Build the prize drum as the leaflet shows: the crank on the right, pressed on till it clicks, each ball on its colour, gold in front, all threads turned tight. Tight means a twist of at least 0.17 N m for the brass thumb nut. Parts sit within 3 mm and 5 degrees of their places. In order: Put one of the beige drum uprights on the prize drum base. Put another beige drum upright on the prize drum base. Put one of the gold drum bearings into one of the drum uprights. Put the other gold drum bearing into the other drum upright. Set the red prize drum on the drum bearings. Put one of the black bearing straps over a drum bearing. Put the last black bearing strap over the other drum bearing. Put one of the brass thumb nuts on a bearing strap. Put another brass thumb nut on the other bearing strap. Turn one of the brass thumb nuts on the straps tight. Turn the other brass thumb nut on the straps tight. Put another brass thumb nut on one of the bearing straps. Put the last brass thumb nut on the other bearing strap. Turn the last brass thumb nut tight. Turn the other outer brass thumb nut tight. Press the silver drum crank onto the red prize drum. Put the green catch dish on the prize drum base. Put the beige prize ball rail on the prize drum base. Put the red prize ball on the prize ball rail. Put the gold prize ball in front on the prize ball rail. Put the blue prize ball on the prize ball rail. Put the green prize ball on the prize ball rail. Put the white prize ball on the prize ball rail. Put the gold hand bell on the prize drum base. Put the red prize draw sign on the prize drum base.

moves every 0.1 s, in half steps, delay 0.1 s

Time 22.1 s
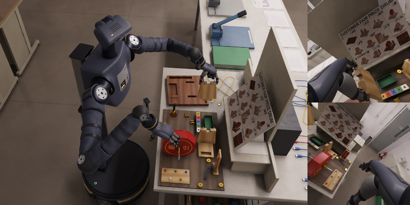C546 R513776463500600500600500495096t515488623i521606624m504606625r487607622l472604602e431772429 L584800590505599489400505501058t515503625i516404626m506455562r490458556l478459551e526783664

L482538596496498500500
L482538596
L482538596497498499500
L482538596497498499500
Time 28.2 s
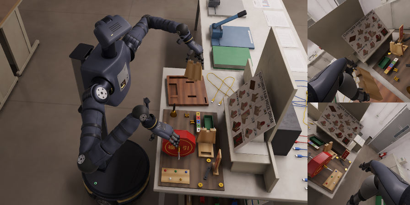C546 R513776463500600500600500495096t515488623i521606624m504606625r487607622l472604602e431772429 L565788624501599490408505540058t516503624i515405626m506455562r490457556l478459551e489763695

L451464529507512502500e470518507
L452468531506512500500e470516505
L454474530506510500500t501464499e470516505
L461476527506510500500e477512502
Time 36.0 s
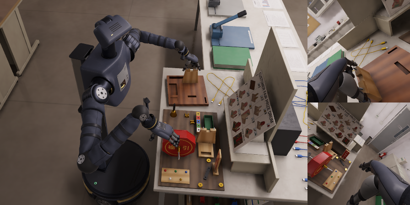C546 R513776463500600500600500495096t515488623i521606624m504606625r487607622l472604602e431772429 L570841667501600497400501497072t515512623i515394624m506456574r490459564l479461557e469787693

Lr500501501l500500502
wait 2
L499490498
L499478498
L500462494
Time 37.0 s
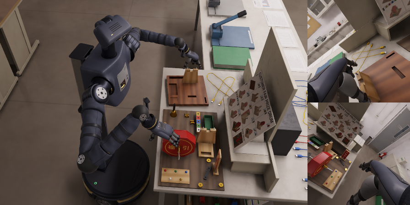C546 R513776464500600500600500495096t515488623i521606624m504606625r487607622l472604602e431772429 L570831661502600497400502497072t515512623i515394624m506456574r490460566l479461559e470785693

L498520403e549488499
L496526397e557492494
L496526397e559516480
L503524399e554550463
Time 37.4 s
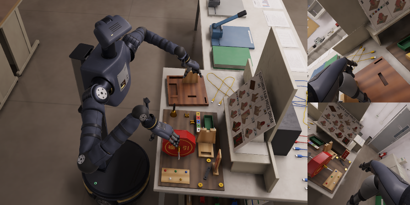C546 R513776463500600500600500495096t515488623i521606624m504606625r487607622l472604602e431772429 L569836640501600498400501497072t515512623i515394624m506456574r490460566l479461559e480784692

L509522398500502500500e552576444
L517516398500504500500
L526510397500506500500
L531508399500506500500
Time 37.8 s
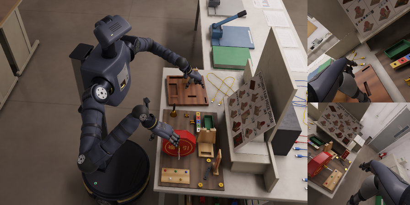C546 R513776464500600500600500495096t515488623i521606624m504606625r487607622l472604602e431772429 L572840617501600498400501498072t515512623i515394624m506456574r490460566l479461559e492798681

L533506398500504500500
L530504397500504500500
L526498397500504500500
L518490399500504500500
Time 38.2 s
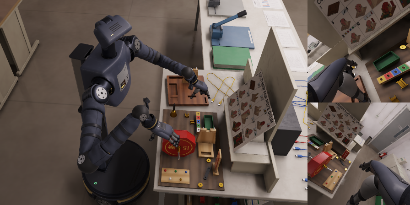C546 R513776463500600500600500495096t515488623i521606624m504606625r487607622l472604602e431772429 L579841595501600499400501502072t515512623i515394624m506456574r490460566l479461559e505811661

L512484400500504500500
L507478397
L504474396502502499500
L502474397
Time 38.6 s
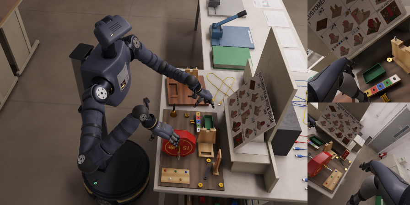C546 R513776463500600500600500495096t515488623i521606624m504606625r487607622l472604602e431772429 L582837572500600499400500504072t515512623i515394624m506456574r490460566l479461559e515815641

L503474399500502500500e534488413
L503474399e532482414
L503472399500502500500e527478411
L502474403500504500500
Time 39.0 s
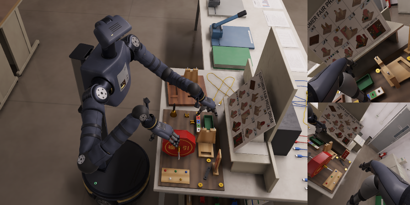C546 R513776463500600500600500495096t515488623i521606624m504606625r487607622l472604602e431772429 L583832549500600500400500506072t515512623i515394624m506456574r490460566l479461559e523812621

L503478411
L501484434
L501488457
L502494482
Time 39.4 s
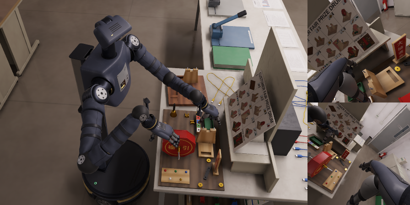C546 R513776463500600500600500495096t515488623i521606624m504606625r487607622l472604602e431772429 L584827532500600500400500507072t515512623i515394624m506456574r490460566l479461559e526807604

L500498496
hold
hold
hold
L499510503
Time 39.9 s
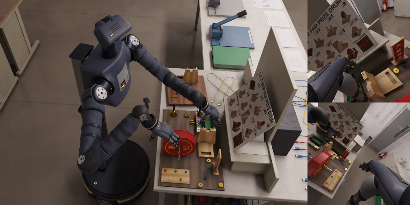C546 R513776463500600500600500495096t515488623i521606624m504606625r487607622l472604602e431772429 L584827530500600500400500507072t515512623i515394624m506456574r490460566l479461559e527806601

L499522503
L499538503500502500500
L499548503
L500548500
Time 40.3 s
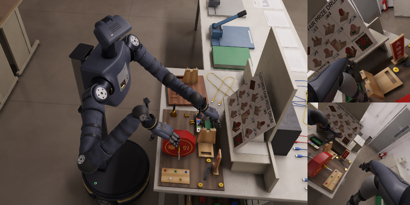C546 R513776463500600500600500495096t515488623i521606624m504606625r487607622l472604602e431772429 L584831531500600500400500508072t515512623i515394624m506456574r490460566l479461559e525808602

L500540500
L500526500
L500514500
hold
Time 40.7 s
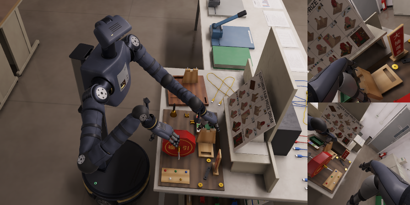C546 R513776463500600500600500495096t515488623i521606624m504606625r487607622l472604602e431772429 L584840531500600500400500508072t515512623i515394624m506456574r490460566l479461559e523811603

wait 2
Lt500496501i500504501
hold
Lt500496501i500505501
Lt500493501i500508501
Lt500494500
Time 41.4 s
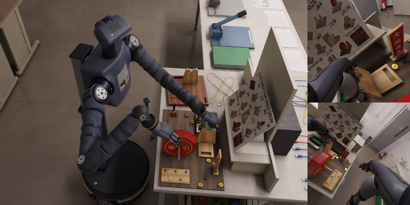C546 R513776463500600500600500495096t515488623i521606624m504606625r487607622l472604602e431772429 L584841531500600500400500508065t515508624i515400625m506456574r490460566l479461559e523811603

Lt500499500i500506500
L501500502t500489502i500512502m500500499r500500499l500500499
Lt500475503i500524502m500500497r500500497l501500497
Lt501461501i501534500
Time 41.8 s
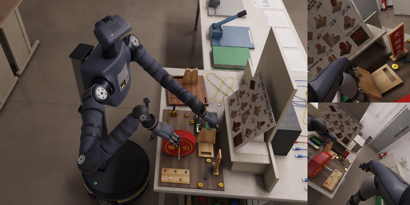C546 R513776463500600500600500495096t515488623i521606624m504606625r487607622l472604602e431772429 L584841531500600500400500508061t515506624i515405626m506456573r490460565l478461559e523811603

Lm500500497r500500497l501499497
Lt501464500i502535499m500500497r500500497l501500498
Lm500500497r500500497l500500498
Li503536499m500500497r500500497l500500498
hold
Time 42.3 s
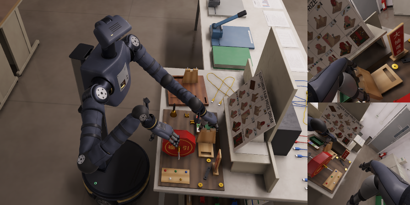C546 R513776463500600500600500495096t515488623i521606624m504606625r487607622l472604602e431772429 L584841531500600500400500508058t515504625i514405626m506456569r490460561l479460555e523811603

Lm500500497r500499497l500499498
L500498500
L500492500m500500497l500499498
L500478500r499499499
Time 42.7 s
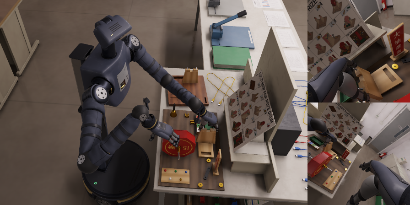C546 R513776463500600500600500495096t515488623i521606624m504606625r487607622l472604602e431772429 L584841531500600500400500508058t515503625i516404626m506456565r490460558l479460553e523811603

L500462500
L495446504500502500500m500499499r500499499l500499499e517484505
L487430516500506500500e519482516
L478424534500510500500e525480540
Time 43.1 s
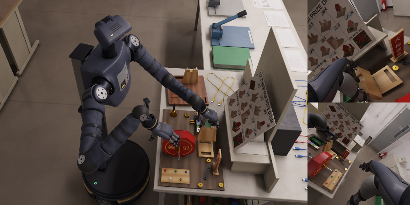C546 R513776463500600500600500495096t515488623i521606624m504606625r487607622l472604602e431772429 L583833531500600500400500508058t515503625i516404626m506456564r490459557l478459551e525809603

L467426550500516500500r499498499e527478562
L459430562500522500500e519484570
L455432568500524500500
L454432571501524502500
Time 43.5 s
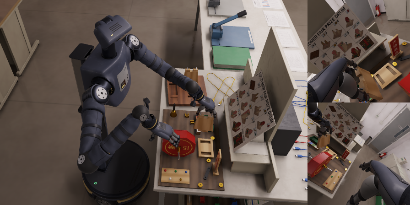C546 R513776463500600500600500495096t515488623i521606624m504606625r487607622l472604602e431772429 L577817541501600499402501520059t515503625i516404626m506455563r490457556l478458551e529805615

L454432571503524501500
L454432571503524501500e508480561
L454432571501524502500e516458577
L454432571501524502500e520434593
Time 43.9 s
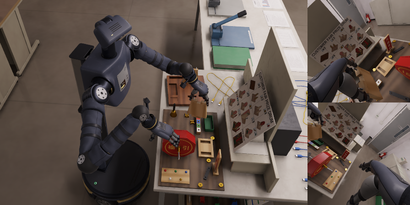C546 R513776463500600500600500495096t515488623i521606624m504606625r487607622l472604602e431772429 L566802556501600500407501537059t515503625i516404626m506455563r489457556l478458551e530803629

L454432572501524502500e514420601
L455434570501522502500e506412602
L455436563501522502500e496414598
L464448552499518503500t503465500e485438576
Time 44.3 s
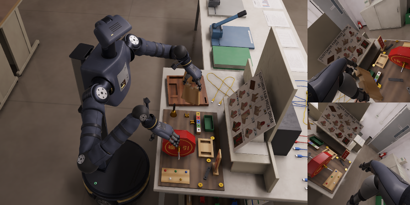C546 R513776464500600500600500495096t515488623i521606624m504606625r487607622l472604602e431772429 L556788571501600500415501553059t515503625i516404626m506455563r489457556l478458551e533786650

L475462537499512503500
L485478523501508502500
hold
hold
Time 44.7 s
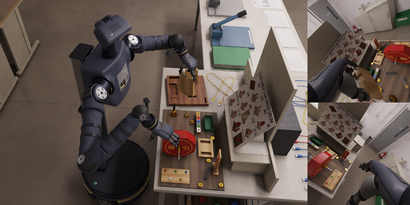C546 R513776464500600500600500495096t515488623i521606624m504606625r487607622l472604602e431772429 L550780580501600500421500562059t516503625i516405626m506455563r489457556l478458551e530777661

L500498500
L500498500
B500500505
B499500519
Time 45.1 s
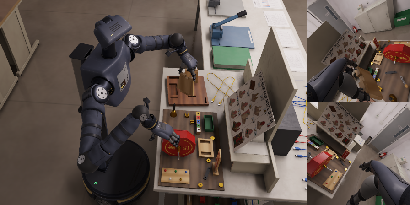C546 R513776463500600500600500495096t515488623i521606624m504606625r487607622l472604602e431772429 L550779580500600500421500562059t516503625i516405626m506455563r489457556l478458551e530777661

R501500502 B498500537
L500498504 B498500551
R502498506 B498500558
L500500504 B498500556
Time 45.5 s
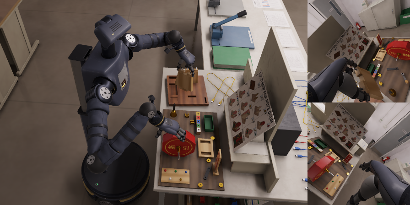C546 R522776472500600500600500505096t515488623i521606624m504606625r487607622l472604602e444772430 L547779592500600501416500554059t516503625i516405626m506455563r489457556l478458551e520777671

B498500547
B499500531
hold
R498500494 L500498496
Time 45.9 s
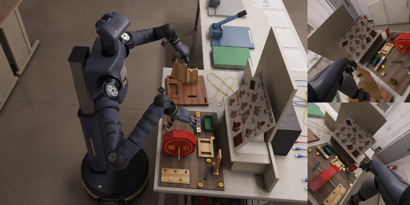C546 R535776487500600500598500519096t515488623i521606624m504606625r487607622l472604602e464772434 L542779609500600500409500541059t516503625i516405626m506455563r489457556l478458551e504777683

hold
hold
hold
R499500503
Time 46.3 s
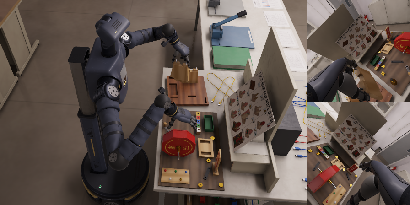C546 R535776486500600500598500519096t515488623i521606624m504606625r487607622l472604602e463772434 L542779609500600500409500541059t516503625i516405626m506455563r489457556l478458551e504777683

hold
hold
L500500500
L506512504502496499500
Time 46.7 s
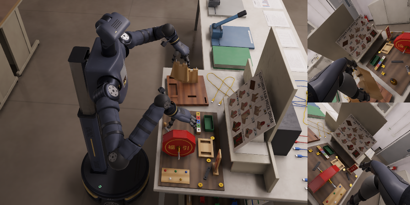C546 R535776486500600500598500519096t515488623i521606624m504606625r487607622l472604602e463772434 L542779609500600500409500541059t516503625i516405626m506455563r489457556l478458551e504777683

L514528508504492499500
L526550514503488497500t500465500
L537570518505484496500
L540582521509482495500
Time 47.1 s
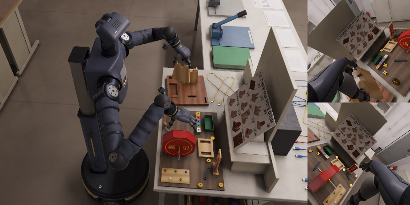C546 R535776486500600500598500519096t515488623i521606624m504606625r487607622l472604602e463772434 L546786610501600502407500536059t516503625i516404626m506455563r489457556l478458551e502780684

L543586523508480493500
L545590524508478493500
L545590524509478495500
L545590524509480495500
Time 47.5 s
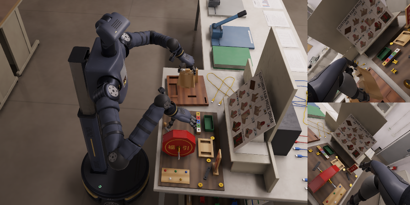C546 R535776486500600500598500519096t515488623i521606624m504606625r487607622l472604602e463772434 L555805616504600509402502522059t515503625i516404626m506455563r489457556l478458551e496787685

L545590524508480493500
L542584521508480493500
L537576518509482495500
L529556515505486496500
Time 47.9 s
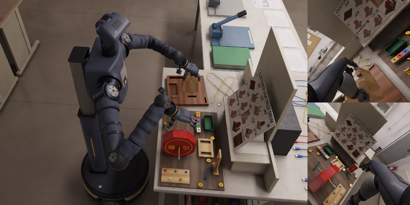C546 R535776487500600500598500519096t515488623i521606624m504606625r487607622l472604602e463772434 L565825621506599516400505507059t515503625i516404626m506455563r489457556l478458551e494794682

L519536510503490497500
L510516505
Lt502465500
hold
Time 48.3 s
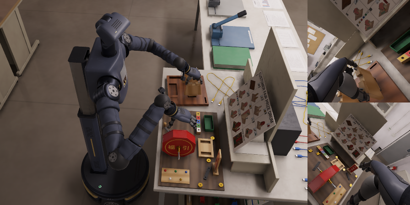C546 R535776486500600500598500519096t515488623i521606624m504606625r487607622l472604602e463772434 L570834624506598519400506499059t515503625i516404626m506455563r489457556l478458551e494798679

hold
hold
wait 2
L499506498504500499500
L499514498508500499500
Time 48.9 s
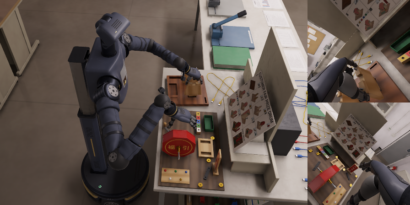C546 R535776486500600500598500519096t515488623i521606624m504606625r487607622l472604602e463772434 L570834624507598519400507499059t515503625i516404626m506455563r489457556l478458551e494798679

L499514498
L500508500
L501506502
hold
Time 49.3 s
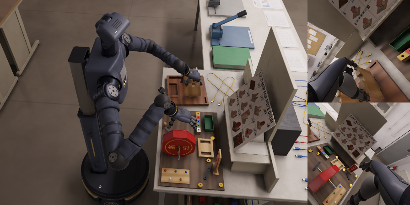C546 R535776486500600500598500519096t515488623i521606624m504606625r487607622l472604602e463772434 L570837624507597522400507500059t515503625i516404626m506455563r489457556l478458551e494799678

L497500499
L496500495
L496500495
L494498496
